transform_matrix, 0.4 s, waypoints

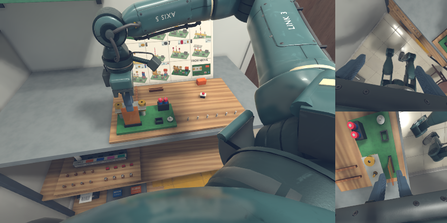R 420 -182 131, 0 0 -100, -87 50 0, 24. L 376 179 340, 0 0 -100, 0 -100 0, 110. Base. Head -40 46. Camera 91 -52 442, 53 -45 -72, -65 -76 0
right matrix: -0.499 -0.867 0.001 0.420 -0.867 0.499 -0.003 -0.182 0.003 -0.002 -1.000 0.131; gripper: 0.024
left matrix: 1.000 -0.001 0.000 0.376 -0.001 -1.000 -0.002 0.179 0.000 0.002 -1.000 0.340; gripper: 0.110
base: 0.000 0.000 0.000
head: -0.702 0.800

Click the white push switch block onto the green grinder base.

right matrix: -0.657 -0.754 0.002 0.399 -0.754 0.657 0.002 -0.329 -0.003 0.000 -1.000 0.130; gripper: 0.030
left matrix: 1.000 -0.001 0.001 0.376 -0.001 -1.000 -0.002 0.179 0.001 0.002 -1.000 0.340
